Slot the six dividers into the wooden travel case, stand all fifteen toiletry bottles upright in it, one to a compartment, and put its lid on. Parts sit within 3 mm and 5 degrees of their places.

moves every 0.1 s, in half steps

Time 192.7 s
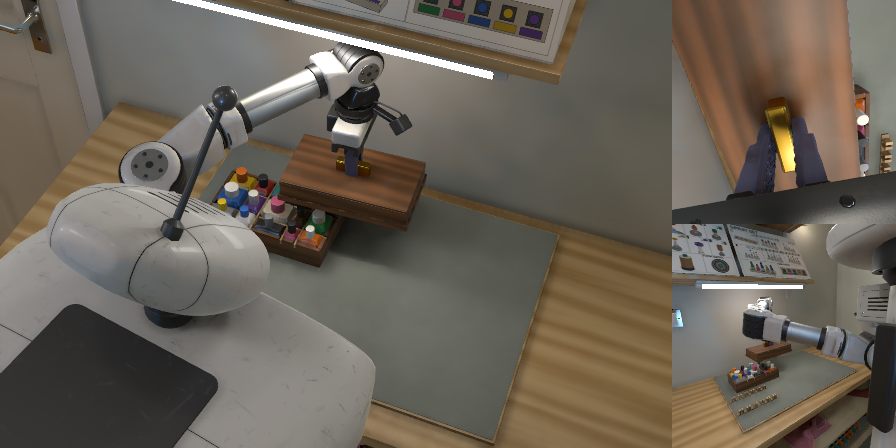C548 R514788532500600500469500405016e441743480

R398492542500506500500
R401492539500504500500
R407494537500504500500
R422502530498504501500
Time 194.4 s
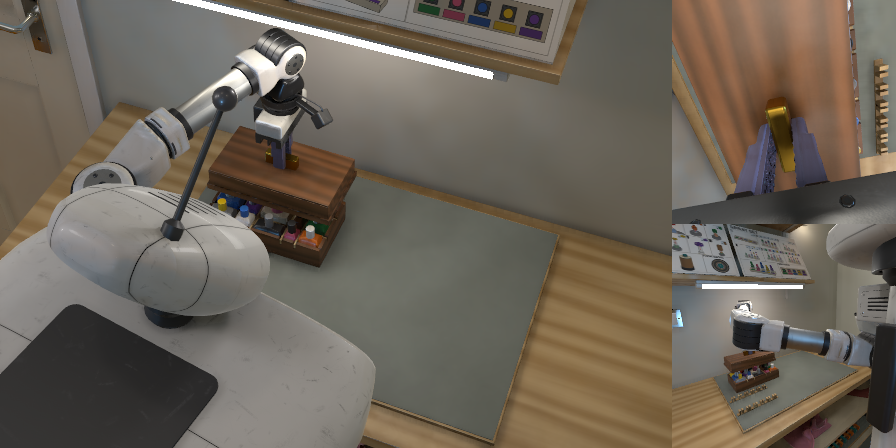C548 R483791538498600498463498407016e424745472

R488514461494500505500
R494528479
R498532494
R499528498
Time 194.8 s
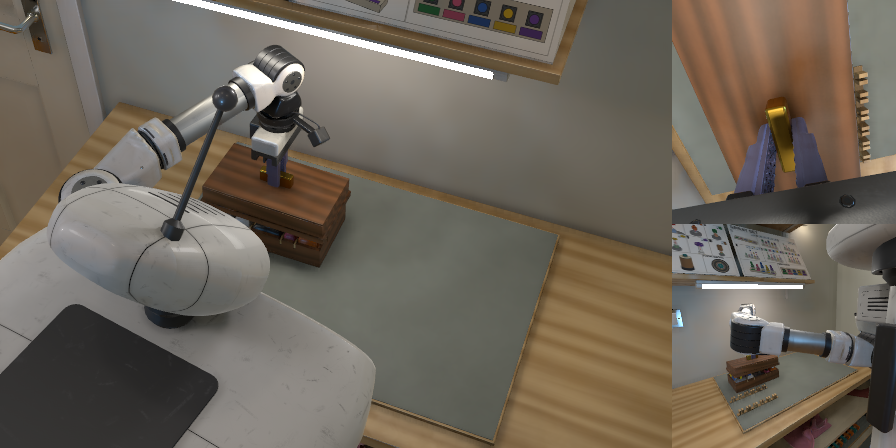C548 R481796532496600495463494407016e421747470

R500520500
R500512500
R500506500
R499504498
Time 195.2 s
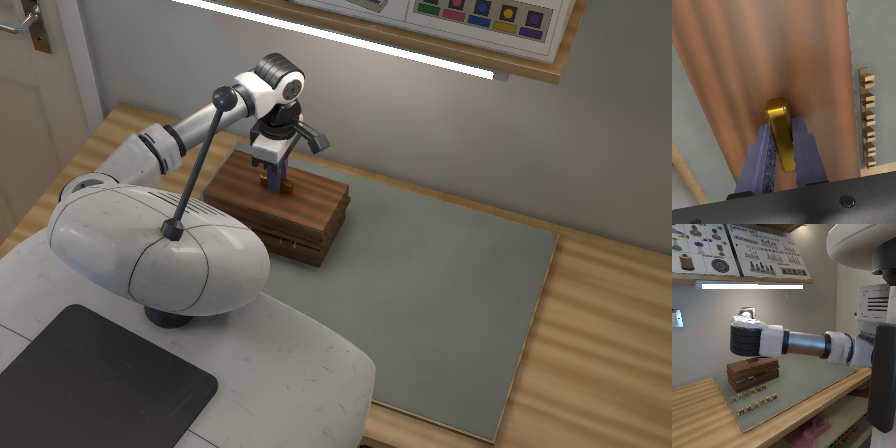C548 R481800532496600495463494407016e420749470

R495504497
R495502497503500500500
R495502497506500498500
R496502498508500497500
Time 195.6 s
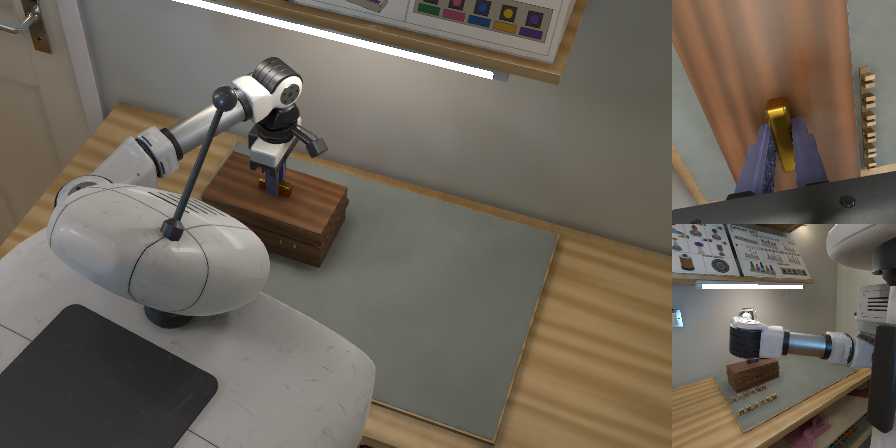C548 R480801531496600498463497407016e418749469

R496504498505500496500
R499506498502500496500
R500506500499500496500
R500506500
